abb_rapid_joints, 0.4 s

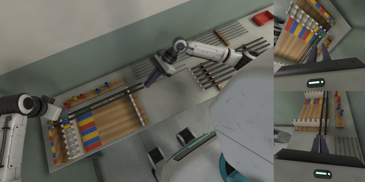R joints 59 35 -61 89 -80 69 -37, 484 -16 69, -7 72 -69, 97 -11 -21, 6. L joints 113 62 -107 87 97 -83 -27, 534 398 169, 20 -2 -98, 76 63 14, 20. Torso joints 268. Base. Camera 201 147 775, 37 -13 -92, -50 -86 -8
T_ROB_R: MoveAbsJ [58.8,34.6,-61.3,88.9,-79.7,68.8,-36.9], vmax, fine, tool0;
T_ROB_R: g_MoveTo 5.6;
T_ROB_L: MoveAbsJ [112.7,62.1,-107.2,87.1,96.9,-82.7,-27.1], vmax, fine, tool0;
T_ROB_L: g_MoveTo 20.0;
Set_torso [268.5];
Set_base [0.0,0.0,0.0];

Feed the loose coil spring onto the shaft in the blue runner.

T_ROB_R: MoveAbsJ [58.9,34.3,-61.5,88.9,-79.9,68.7,-36.6], vmax, fine, tool0;
T_ROB_R: g_MoveTo 16.6;
T_ROB_L: MoveAbsJ [112.6,62.1,-107.1,87.0,96.9,-82.7,-27.2], vmax, fine, tool0;
